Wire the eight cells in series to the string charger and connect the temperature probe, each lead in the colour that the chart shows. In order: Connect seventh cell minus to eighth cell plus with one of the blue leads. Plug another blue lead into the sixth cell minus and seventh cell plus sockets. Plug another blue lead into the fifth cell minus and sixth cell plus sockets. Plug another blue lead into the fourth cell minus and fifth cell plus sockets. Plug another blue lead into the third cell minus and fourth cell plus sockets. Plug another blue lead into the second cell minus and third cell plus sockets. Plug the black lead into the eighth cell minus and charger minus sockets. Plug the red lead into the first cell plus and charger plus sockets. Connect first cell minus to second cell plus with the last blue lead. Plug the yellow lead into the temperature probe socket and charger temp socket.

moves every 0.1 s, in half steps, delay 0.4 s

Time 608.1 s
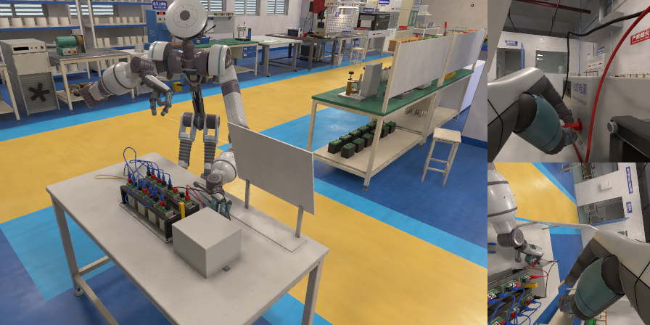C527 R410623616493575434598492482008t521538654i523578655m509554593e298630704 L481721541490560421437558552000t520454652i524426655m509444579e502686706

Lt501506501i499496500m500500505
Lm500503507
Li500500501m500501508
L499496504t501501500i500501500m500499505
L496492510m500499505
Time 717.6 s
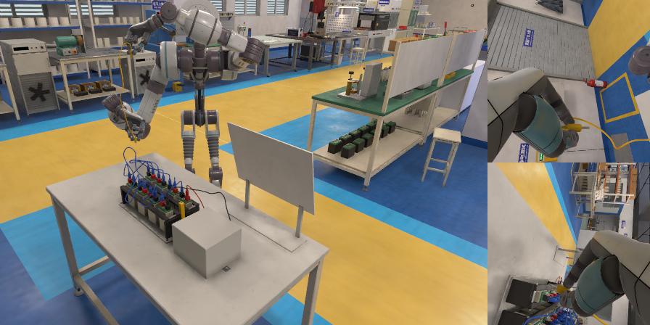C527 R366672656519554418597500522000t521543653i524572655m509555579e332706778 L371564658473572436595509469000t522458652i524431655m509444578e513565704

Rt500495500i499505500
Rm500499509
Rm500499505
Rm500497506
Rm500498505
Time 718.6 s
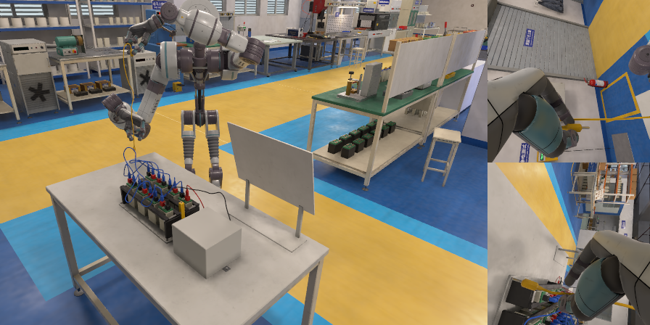C527 R366672656519554418597500523007t521538653i524578655m509552589e332706778 L371564658472572436595509469000t522458652i524431655m509444578e513565704

R494486521m500501502
R493480531m500501501
R491478543
R490480549
R491486541e496502526
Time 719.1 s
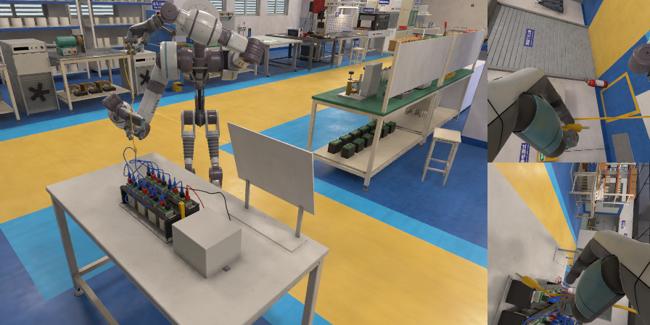C527 R366671657519554418597500522014t521533653i523583655m509553592e331706779 L371564658472572436595509469000t522458652i524431655m509444578e513565704

R493490527e501502516
R498496512
hold
R500502500
hold
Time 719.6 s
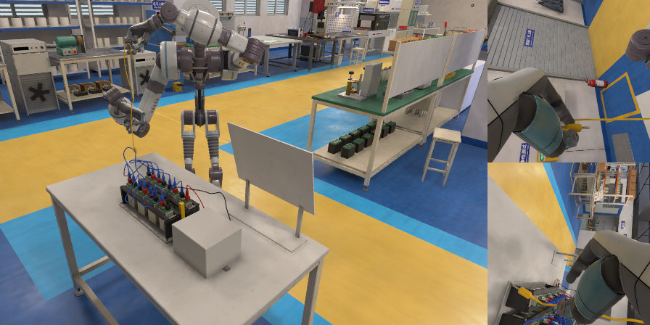C527 R363666668519554418597500522017t521532653i523584655m509554593e329706785 L371564658472572436595509469000t522458652i524431655m509444578e513565704

hold
hold
hold
hold
hold
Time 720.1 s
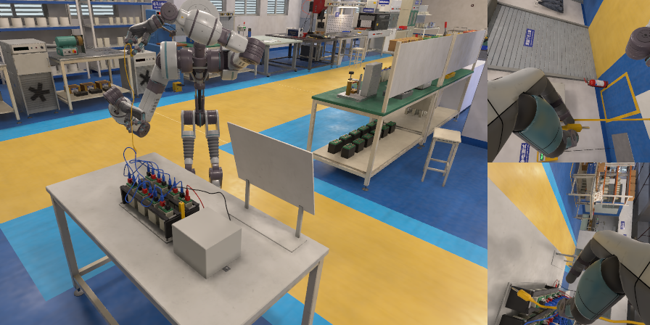C527 R363666669519554418597500522017t521532653i523584655m509554593e329706786 L371564658472572436595509469000t522458652i524431655m509444578e513565704

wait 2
R498504498504496499500
R495510495511492498500
R490518488517486497500
R485524483523482496500
R483530481525480494500
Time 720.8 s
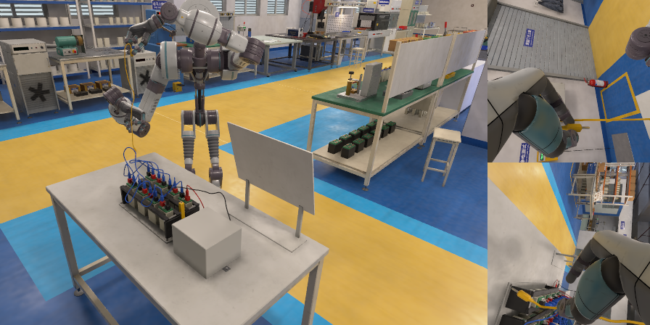C527 R363666669519554418597500522017t521532653i523584655m509554593e329706786 L371564658472572436595509469000t522458652i524431655m509444578e513565704

R483530481527480494500
R485530483527478494500
R486528484527478494500e457462456
R487530482525480494500e443454466
R489528480521484495500e438450471
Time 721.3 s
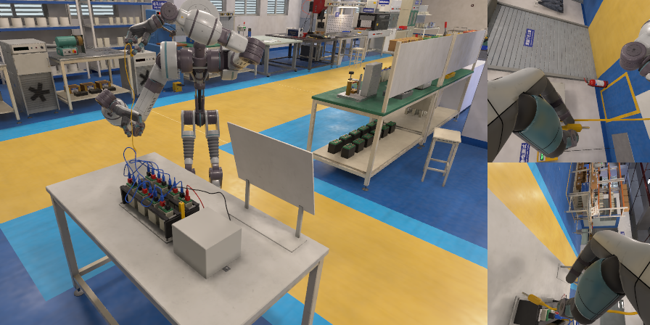C527 R361671666531565431594492534017t521532653i523584655m509554593e322701779 L371564658472572436595509469000t522458652i524431655m509444578e513565704

R499528482514488498500e452458482
R509526481508494499500e478478486
R515526482
R519526483
R514516486
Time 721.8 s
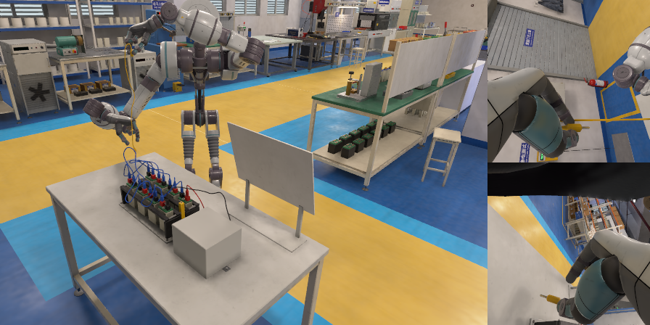C527 R358680663545577454585478547017t521532653i523584655m509554593e309691769 L371564658472572436595509469000t522458652i524431655m509444578e513565704

R508510491 L500500500t502490497i502511496
R503506496
hold
hold
hold
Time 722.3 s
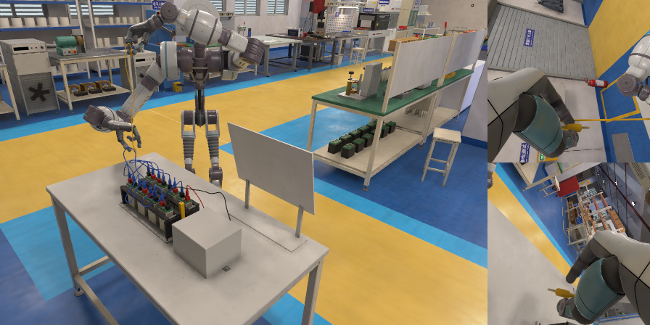C527 R362686658547578459584476549017t521532653i523584655m509554593e308689765 L371564658472572436595509469000t522458652i524431655m509444578e513565704

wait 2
R501502496t500503499i500497499
R503504494t501507499i501493499m500500498
Rt500504500i500496500m500501500
Rt500503500i500497500m500500501
Rt500502501i500497501
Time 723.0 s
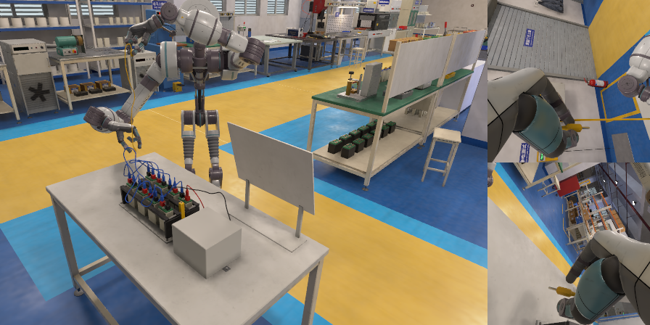C527 R362687658546578458584476549017t521532653i523584655m509554593e309689765 L371564658472572436595509469000t522458652i525431654m509444578e513565704

Rt500503500i500496500
Rt500504500i501495500
Rt500505500i501494500
Ri501495500
Rt500504500i501494500
